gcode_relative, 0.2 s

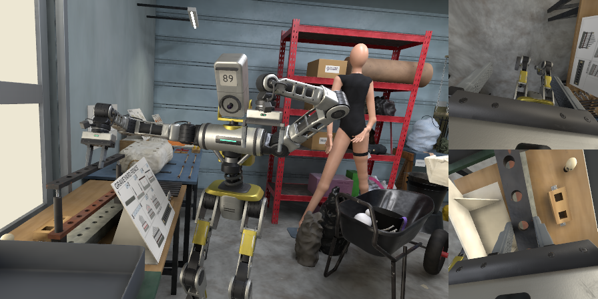R 456 -410 272, 33 8 -94, 25 -97 1, 38. L 357 188 398, 0 0 -100, 0 -100 0, 110. Base. Camera 1287 337 541, -94 -28 -17, -30 95 7

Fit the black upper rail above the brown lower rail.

T1 G91 G1 X0.1 Y0.2 Z-4.9 A0.0 B0.0 C0.0 S0.1
